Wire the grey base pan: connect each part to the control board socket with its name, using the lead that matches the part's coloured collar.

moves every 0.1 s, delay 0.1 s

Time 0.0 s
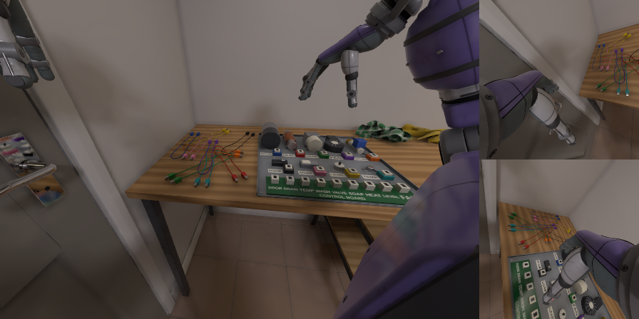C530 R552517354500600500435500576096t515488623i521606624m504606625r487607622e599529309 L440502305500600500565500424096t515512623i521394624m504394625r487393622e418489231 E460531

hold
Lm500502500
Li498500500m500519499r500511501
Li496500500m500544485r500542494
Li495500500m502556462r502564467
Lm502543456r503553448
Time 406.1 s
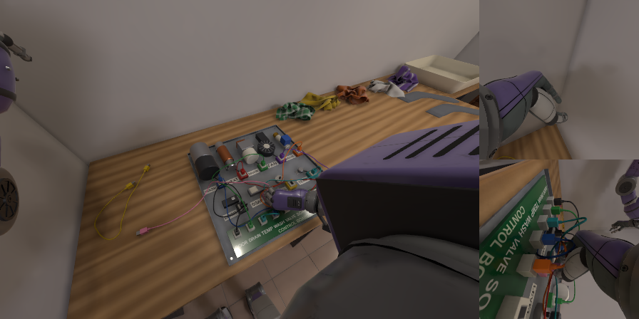C549 R529630323471562573405484475001t512537624i517559626m506545563r490543556e609573244 L372532356484573566597500524013t515473625i515434625m506457574r490460566e414545272 E472550

Rt504503499i501496498m500498506r500497506
Rt503494500i499504500m500499507r500498506
R500500500t503493501i499505500m500499504r500499506
Rt503493500i499505500m500500502r500499505
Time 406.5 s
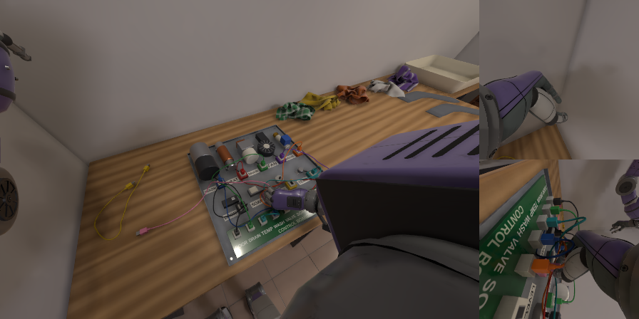C549 R529630323471562573404484475003t513534624i516560625m506544568r490541561e609572245 L372532355484573566597500524013t515473625i515434625m506457574r490460566e414545272 E472550

Rm500500502
Rt502496500i500501500
R500500500t501498500m500500502
R500495502500495500500m500500502
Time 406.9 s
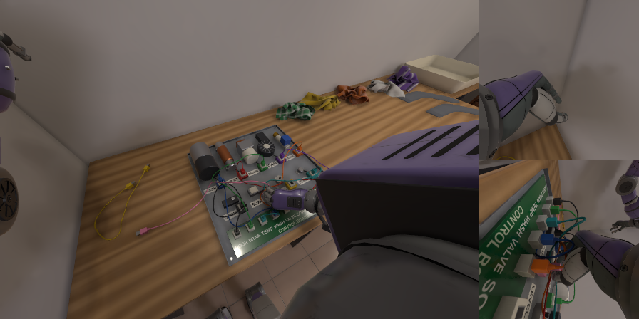C549 R529630323471562573404484475011t516528624i515565625m507544571r490540566e609572245 L372532355484573566597500524013t515473625i515434625m506457574r490460566e414545272 E472550

R499490504500491500500m500500502e504496511
R499490503500493501500m500500502e504495509
R499492501500497501500t499501500e503496504
R500496500t499502500
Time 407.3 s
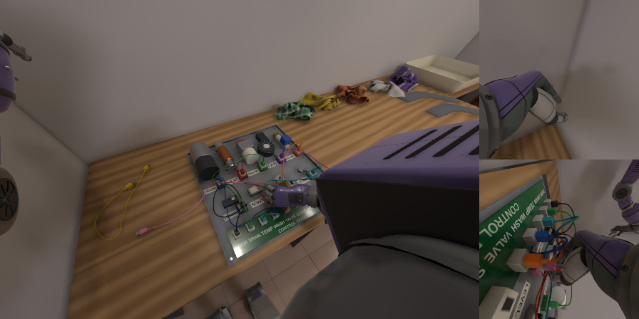C549 R528627323465562570407484468012t516527624i515565625m507544573r490540566e611570248 L372532356484573566597500524013t515473625i515434625m506457574r490460566e414545272 E472550

R500499500
hold
Rt500502500i500497500
R500500500t500504500i501495500
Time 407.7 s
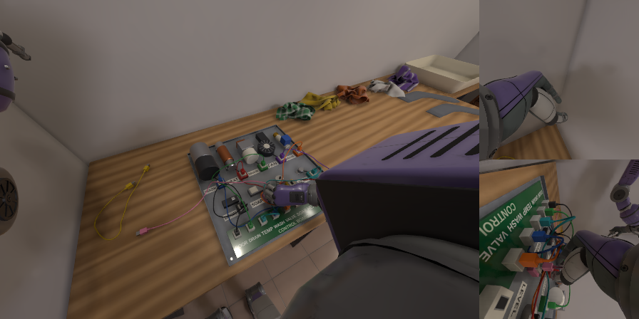C549 R528626323464562570407484467010t515529624i515565625m507544574r490540566e611570248 L372532355484573566597500524013t515473625i515434625m506457574r490460566e414545272 E472550

hold
Rt500504500i501495500
Rt500503500i500495500
Rt500503500
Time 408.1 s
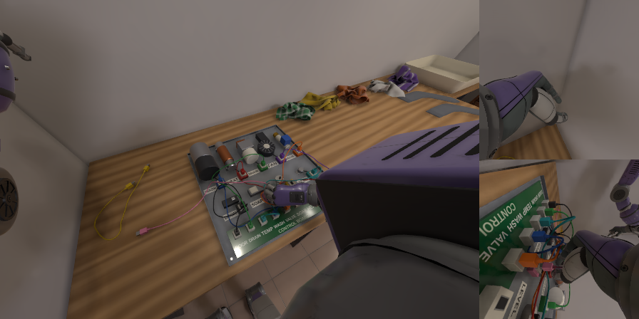C549 R528626323464562570407484467004t515533624i516560625m507544574r490540566e611570248 L372532355484573566597500524013t515473625i515434625m506457574r490460566e414545272 E472550

Rt500503500
Rt500501500i501497499
Rt501509497i502490496m500500499r500501499
Rt499501500i500499500m500500501r500501500
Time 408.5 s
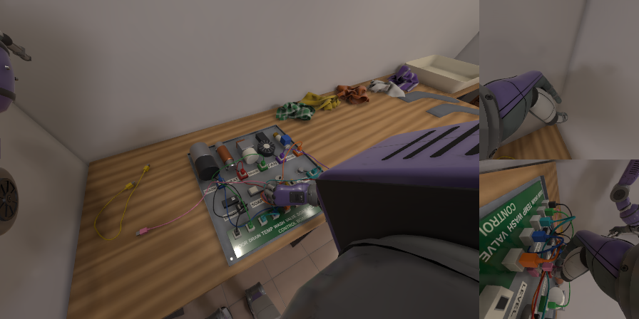C549 R528626323464562570407484467000t516536624i516556625m507544574r490540566e611570248 L372532355484573566597500524013t515473625i515434625m506457574r490460566e414545272 E472550

Rt500508498i501493498m500500499r500500499
Rt501515495i502486494m500500497r500500497
Rt502519492i503481491
R501504500t502516494i503484493m500500497r500500497
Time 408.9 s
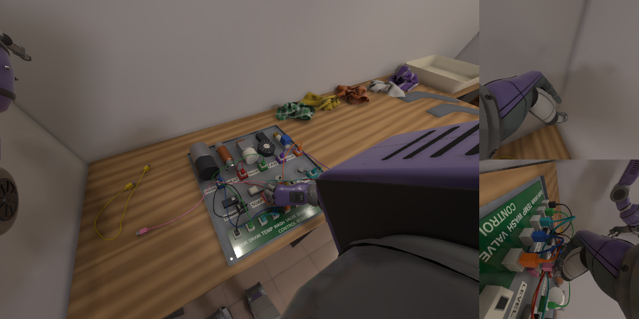C549 R528626323464562570407484467000t515538624i516554625m507544573r490540564e611570248 L372532355484573566597500524013t515473625i515434625m506457574r490460566e414545272 E472550

R502507500t501514495i502486494m500500497r500500497
R503510500i500485494m500500497
R503512500i502485494m500500497r500501497
R503512500t504512496i503485494m500500497r500501497
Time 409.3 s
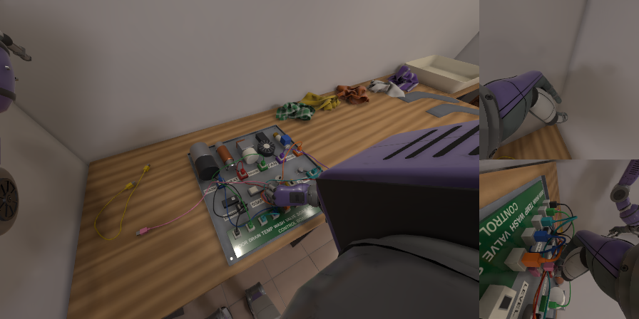C549 R529627324464562570407483467000t513539623i516554625m507544569r490540560e610571247 L372532355484573566597500524013t515473625i515434625m506457574r490460566e414545272 E472550

R504512500t504509497i502486495m500500497
R503511501t505507498i502487496m500500497r500501498
Rt504506499i501488496m500500497r500501498
Rt505504499i502489496m500501498
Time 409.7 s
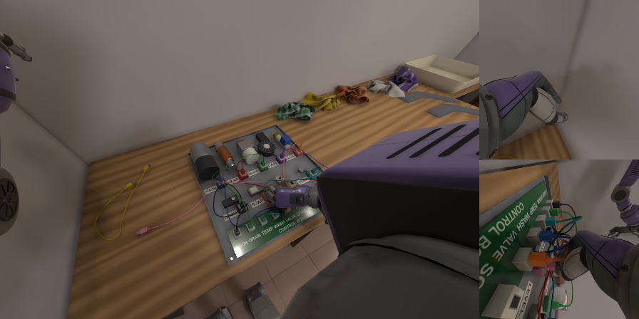C549 R529629324464561570407483467000t511541622i516557626m507544565r490542557e609573246 L372532356484573566597500524013t515473625i515434625m506457574r490460566e414545272 E472550

Rt504502500i502490497
R502506500i501491497m500501500r500500501
R500500500t504498500i501495498m500500502r500500503
R497493500t503492501i500503499m500498505r500498506
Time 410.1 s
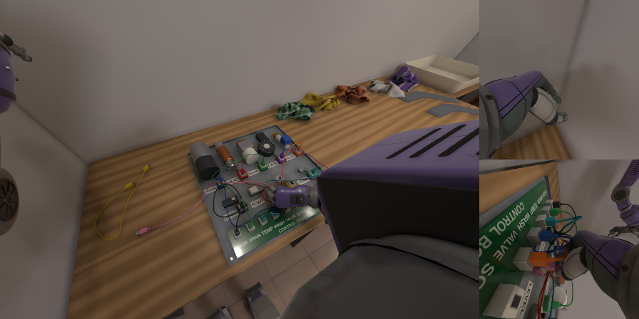C549 R529629323464561570407483467000t512541623i516557626m507545563r490542556e609573245 L372532355484573566597500524013t515473625i515434625m506457574r490460566e414545272 E472550

R497493500t502488501i499508499m500499506r500498508
R499494499t501489501i499510500m499499508r500498507
R502494496e504492501
R503490494m500500505
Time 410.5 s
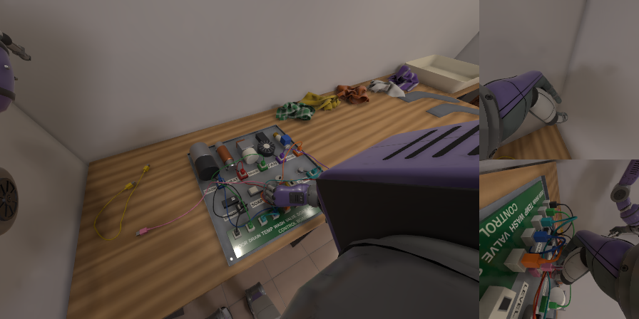C549 R528626323464562570407484467010t515529624i515565625m506543571r490540565e610571247 L372532355484573566597500524013t515473625i515434625m506457574r490460566e414545272 E472550

R506482489t500499500m500500502
R507476487
R502468501
R496464520e514473531
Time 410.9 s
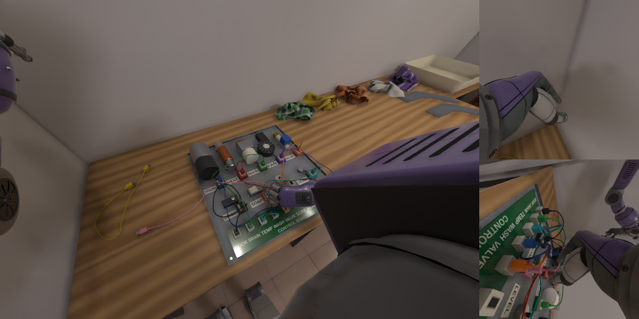C549 R530618319465562570407484467013t515527624i515567625m506543574r490540566e614564244 L372532356484573566597500524013t515473625i515434625m506457574r490460566e414545272 E472550

R489459532
R482456534e510468555
R474456529e503474553
R469459521e496488543
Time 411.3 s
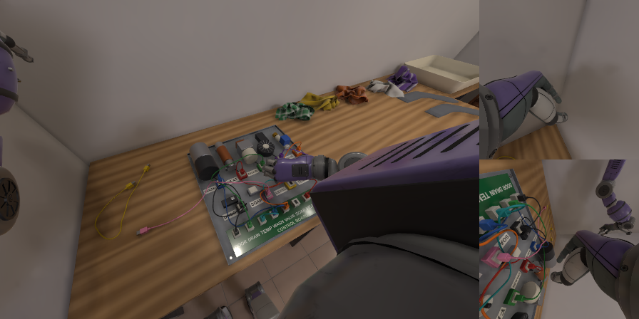C549 R525601332464562570407484467013t515527624i515567625m506543574r490540566e618552262 L372533356484573566597500524013t515473625i515434625m506457574r490460566e414545272 E472550

R465468513497501501500e491505536
R464474507494503502500e487514532
R465483502490505503500
R466488499483508504500
